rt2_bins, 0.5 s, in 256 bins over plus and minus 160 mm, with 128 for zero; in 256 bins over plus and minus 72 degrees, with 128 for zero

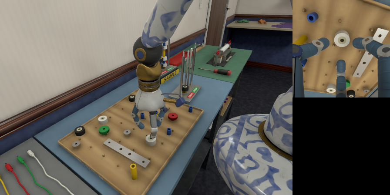R 419 103 852, -1 -1 -100, 27 96 -1, 47, tips 0 -32 146, 27 15 147, -27 15 146. Base. Camera 184 442 1220, 50 -69 -52, -82 -57 -4

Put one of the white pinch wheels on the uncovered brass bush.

0 128 130 99 128 128 128 171 128 128 128 128 128 128 128 128 128 128 128 128
